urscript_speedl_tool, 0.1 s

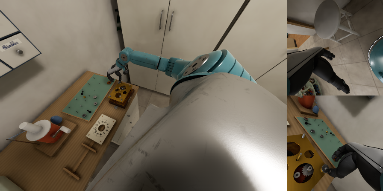R -200 514 481, 0 100 0, -100 0 8, 35, tips 13 22 124, 24 72 126, 6 73 125. L -203 751 -303, 58 77 -27, 81 -51 28, 96, tips 15 12 123, 21 -106 124, 4 -106 125. Base. Camera 1362, 0 83 56, 100 0 0

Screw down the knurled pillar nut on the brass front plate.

speedl(in_tool([0.019, 0.024, -0.107, 0.00, 0.00, 0.00]), a=5) # right
rq_move(163) # right
set_thumb([0.012, 0.007, -0.002]) # right
set_index([0.000, 0.000, 0.000]) # right
set_middle([0.000, 0.000, 0.000]) # right
speedl(in_tool([0.000, 0.000, 0.000, 0.00, 0.00, 0.00]), a=5) # left
rq_move(0) # left
set_thumb([0.000, 0.000, 0.000]) # left
set_index([0.000, 0.000, 0.000]) # left
set_middle([0.000, 0.000, 0.000]) # left
set_base([0.000, 0.000, 0.00])
